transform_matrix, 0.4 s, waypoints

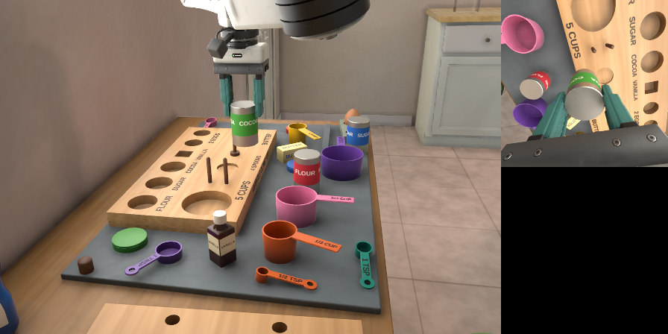R 695 -3 181, -1 -1 -100, 100 -4 -1, 51. Base. Camera 502 810 436, 20 -89 -41, -98 -20 -4
matrix: 0.040 0.999 -0.007 0.695 0.999 -0.040 -0.006 -0.003 -0.006 -0.006 -1.000 0.181; gripper: 0.051
base: 0.000 0.000 0.000

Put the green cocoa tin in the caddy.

matrix: 0.423 0.906 0.001 0.833 0.906 -0.423 -0.005 -0.016 -0.004 0.003 -1.000 0.139; gripper: 0.048
